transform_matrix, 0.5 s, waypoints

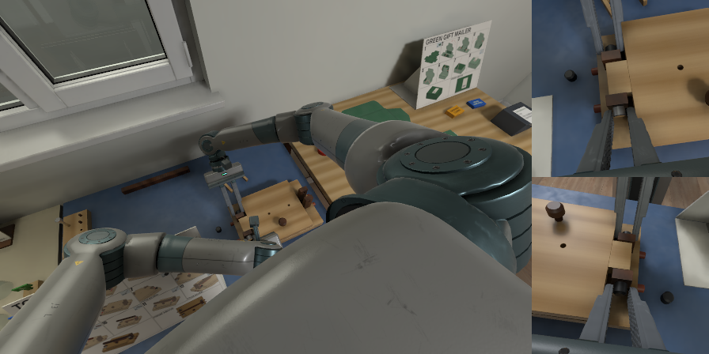R 446 -183 53, -62 16 -77, 24 97 0, 23. L 324 -154 51, 47 -11 -88, -25 -97 -1, 21. Base. Head -39 57. Camera 110 -46 818, 42 -34 -84, -63 -78 0
right matrix: -0.743 0.244 -0.623 0.446 0.186 0.970 0.159 -0.183 0.643 0.002 -0.766 0.053; gripper: 0.023
left matrix: 0.849 -0.248 0.466 0.324 -0.220 -0.969 -0.115 -0.154 0.480 -0.005 -0.877 0.051; gripper: 0.021
base: 0.000 0.000 0.000
head: -0.680 0.996

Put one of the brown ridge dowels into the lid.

right matrix: -0.742 0.244 -0.624 0.451 0.186 0.970 0.159 -0.187 0.644 0.002 -0.765 0.071
left matrix: 0.850 -0.249 0.465 0.322 -0.221 -0.969 -0.115 -0.152 0.479 -0.005 -0.878 0.069
head: -0.678 0.996
